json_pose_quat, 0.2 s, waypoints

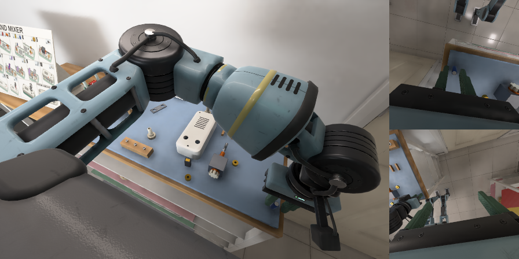R 417 -350 297, -1 0 -100, 0 -100 0, 110. L 368 -99 41, -1 0 -100, 1 100 0, 26. Base. Head 25 48. Camera 186 33 428, 61 28 -74, 42 -91 0
{"right": {"position": [0.417, -0.350, 0.297], "rotation": [0.002, -1.000, 0.000, 0.003], "gripper": 0.110}, "left": {"position": [0.368, -0.099, 0.041], "rotation": [0.003, -0.004, -1.000, 0.000], "gripper": 0.026}, "base": [0.000, 0.000, 0.000], "head": [0.437, 0.838]}

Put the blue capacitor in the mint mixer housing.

{"head": [0.434, 0.838]}
